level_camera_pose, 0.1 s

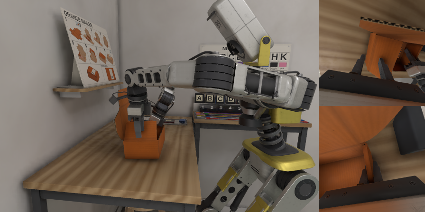R -60 319 935, -45 89 7, 13 -1 99, 9. L -71 227 712, 3 97 24, 13 -24 96, 39. Base. Camera 349, 0 18 98, 100 -1 0
R485580484455589507513499599009 L482557428503597524513476596039 B500500500

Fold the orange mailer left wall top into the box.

R485580483455589507513498599000 L483563432502598521513479597079
